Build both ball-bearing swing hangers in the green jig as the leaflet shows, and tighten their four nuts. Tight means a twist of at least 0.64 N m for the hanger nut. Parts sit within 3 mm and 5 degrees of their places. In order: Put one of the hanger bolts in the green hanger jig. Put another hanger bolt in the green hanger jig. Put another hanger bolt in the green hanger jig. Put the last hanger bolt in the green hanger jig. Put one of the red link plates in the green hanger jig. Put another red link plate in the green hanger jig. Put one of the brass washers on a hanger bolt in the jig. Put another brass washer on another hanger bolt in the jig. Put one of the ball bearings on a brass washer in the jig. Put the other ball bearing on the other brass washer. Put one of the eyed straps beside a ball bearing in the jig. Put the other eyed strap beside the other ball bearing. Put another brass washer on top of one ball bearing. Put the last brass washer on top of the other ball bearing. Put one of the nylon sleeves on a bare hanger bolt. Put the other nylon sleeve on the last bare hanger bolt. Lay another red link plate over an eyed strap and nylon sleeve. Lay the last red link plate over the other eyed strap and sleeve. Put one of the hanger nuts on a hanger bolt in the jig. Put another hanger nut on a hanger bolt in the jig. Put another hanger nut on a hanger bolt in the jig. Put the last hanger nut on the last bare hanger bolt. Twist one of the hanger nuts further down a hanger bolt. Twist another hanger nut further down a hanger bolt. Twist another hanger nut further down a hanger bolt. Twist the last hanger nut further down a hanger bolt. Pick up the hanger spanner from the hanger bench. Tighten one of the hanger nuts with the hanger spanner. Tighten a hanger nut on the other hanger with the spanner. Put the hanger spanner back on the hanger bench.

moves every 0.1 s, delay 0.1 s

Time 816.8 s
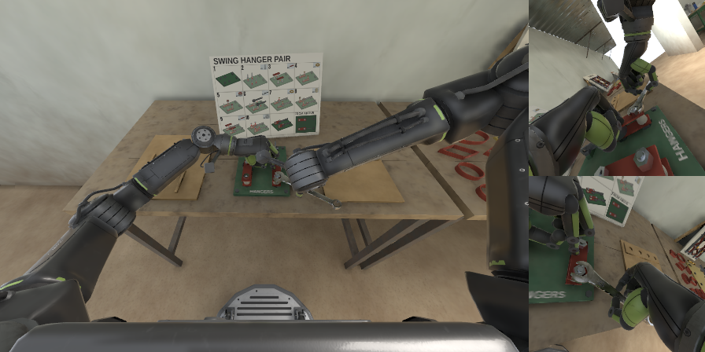C550 R530609328501600500549500587004t517533607i518560608m506543570r490541562l479540556e584524305 L510604347561579499421561500000t521456580i518455623m506456574r490460566l477461560e412590295 E500550

L500511499i499496501
hold
hold
Li499497501
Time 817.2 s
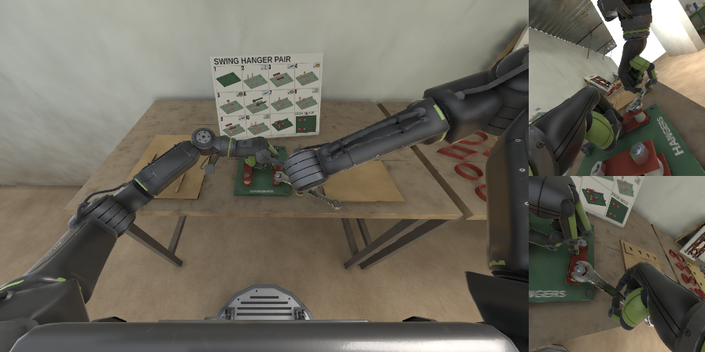C550 R530609328501600500549499587004t517533607i518560608m506543570r490541562l479540556e584524305 L509605348562579499421562500000t521456580i517453624m506456574r490460566l477461560e412591296 E500550

Li499498501
R500499498500503500500 Li499497501
R500499497500504500500 Li500499500
R503499499500500500500
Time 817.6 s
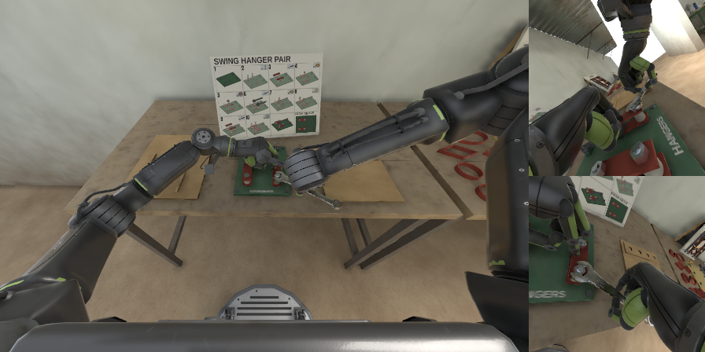C550 R530608328501600500552499586004t517533607i518560608m506543570r490541562l479540556e584524306 L509605348562579499421562500000t521456580i517451625m506456574r490460566l477461560e412591296 E500550

R505499501500497500500
R505499499500500500500
R504498497500503500500
R504498498500500500500 Li500501500
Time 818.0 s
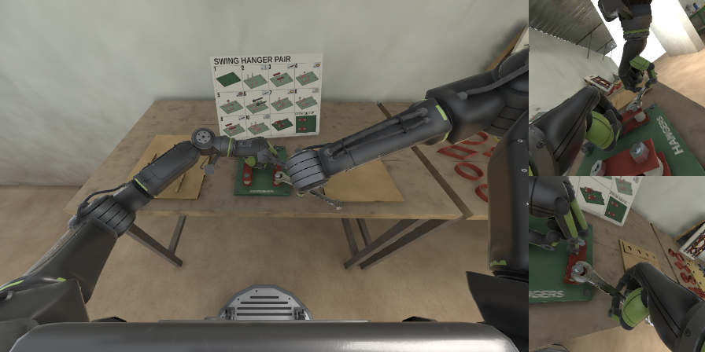C550 R531608327501600500552499585004t517533607i518560608m506543570r490541562l479540556e585524305 L509605348562578499422562500000t521456580i517450625m506456574r490460566l477461560e412591296 E500550

R506499501500497500500 Li500502500
R506499499500500500500
R504498496500503500500
R503499498500501500500 Li500503499
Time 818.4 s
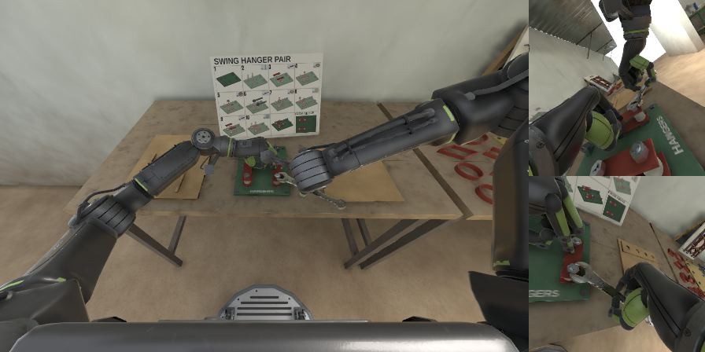C550 R533608327502600500551499586004t517533607i518560608m506543570r490541562l479540556e587524304 L509605348562578499422562500000t521456580i517451625m506456574r490460566l477461560e412591296 E500550

R504499501500498500500
R506499500
R506498499
hold
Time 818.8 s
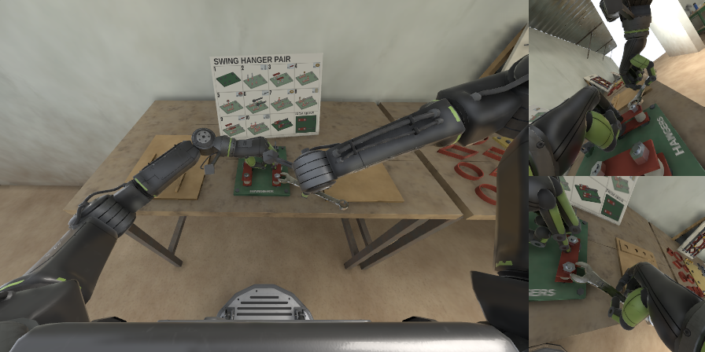C550 R534608327502600500551499586004t518532607i518560608m506543570r490541562l479540556e589524303 L509605348562579499421562500000t521456580i517451625m506456574r490460566l477461560e412591296 E500550

R501499499500501500500 L502509499i500503499
Re498497500
hold
hold
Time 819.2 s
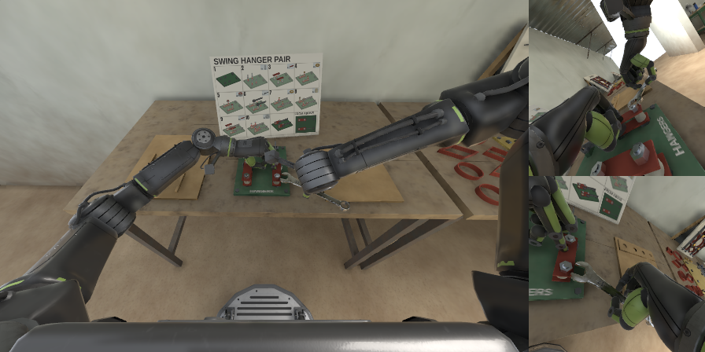C550 R535608326502600500551499586004t518532607i518560608m506543570r490541562l479540556e589523303 L509605348562579499421562500000t521456580i517451625m506456574r490460566l477461560e412591296 E500550

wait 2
R501500501
R502500502
Li500504499
hold
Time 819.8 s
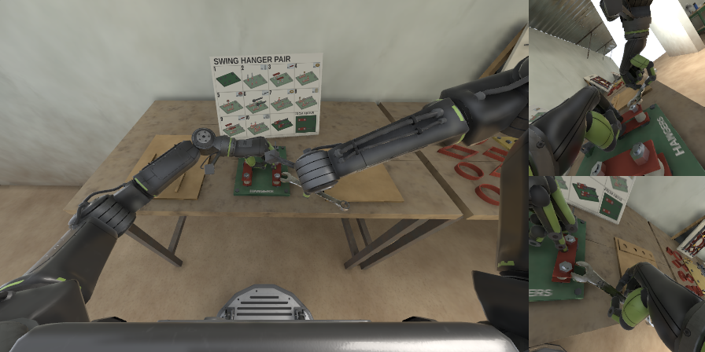C550 R535608327502600500551499586004t518532607i518560608m506543570r490541562l479540556e589523303 L509605348562579499421562500000t521456580i517452625m506456574r490460566l477461560e412591296 E500550

hold
hold
R503492499
R506484499500499499500
R509483502499494498500 Li501505498
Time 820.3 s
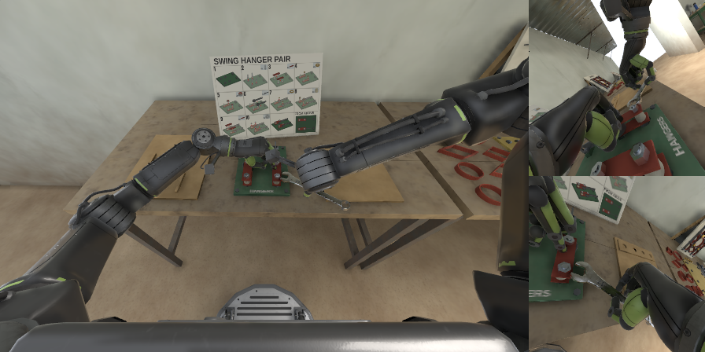C550 R536606327502600500551499586004t518532607i518560608m506543570r490541562l479540556e591522301 L509605348562578499422562500000t521456580i517451625m506456574r490460566l477461560e412591296 E500550

R511487507499489499500
R514493510500485499500
R515497511501483500500e527501481 Li501506498
R512499509500485500500
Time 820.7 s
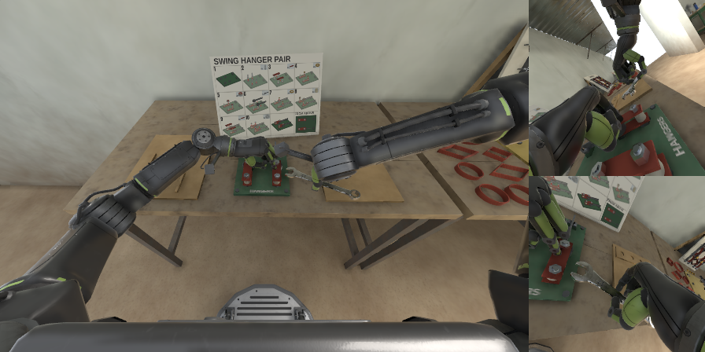C550 R542601331504600500532499595004t518532607i518560608m506543570r490541562l479540556e601521294 L509605348562578499422562500000t521456580i517452625m506456574r490460566l477461560e412591296 E500550

R508498507500490500500 L502508499i501506498
R504499504500495500500 L501499499i501504498
L501489499
R500499499 L500480499
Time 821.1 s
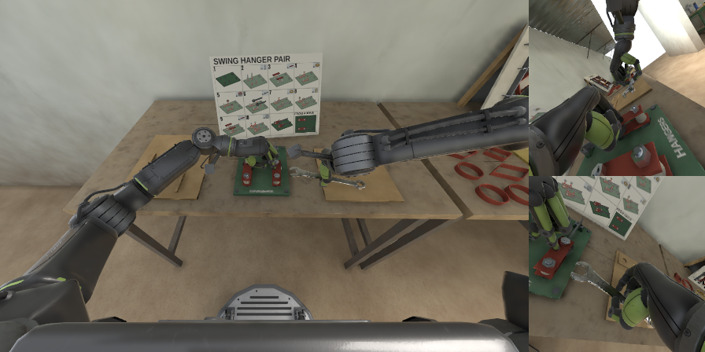C550 R544601333504600500522499597004t518532607i518560608m506543570r490541562l479540556e605521290 L509603348561579499421561500000t521456580i518456623m506456574r490460566l477461560e411589296 E500550

Rt500504498i501495498r500499501l500500501 L499474498i499497501
R500498498501500500500 L496471497501501501500i499496502
L490472498501504502500
L474480500501510504500e495482506
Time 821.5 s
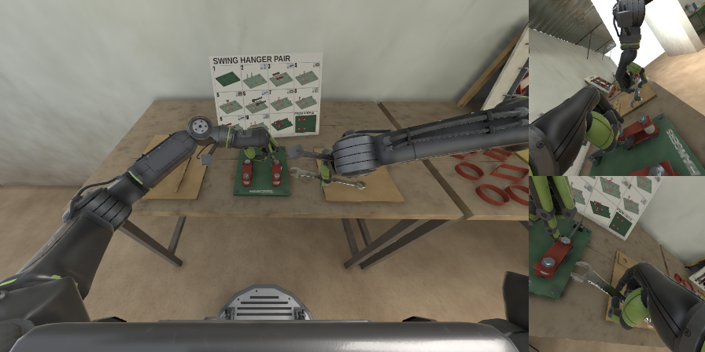C550 R544601332503600501522499597004t518532607i518560608m506543570r490540563l479540557e605521290 L507592347560580498420560503000t521456580i517453624m506456574r490460566l477461560e410584298 E500550

R498497499 L459490500501515506500e494481506
R493485500 L452494500502518508500e496481506
R486473501500499500500 L449495499502519508500e499480508
R472476503500498500500 L448494499502520509500e502478509
